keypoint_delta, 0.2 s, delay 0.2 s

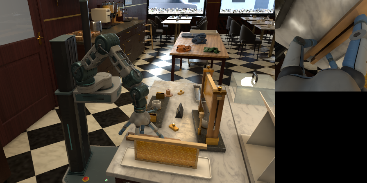R 8 694 958, 1 100 -1, -26 0 -96, 45, tips 0 -31 157, 118 0 143, 0 33 157, -111 0 148. Base. Camera 712, 0 41 91, 100 1 0

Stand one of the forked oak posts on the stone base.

R503483499494499487501500515t500505498i493500505m500491497r508500505 B500500500
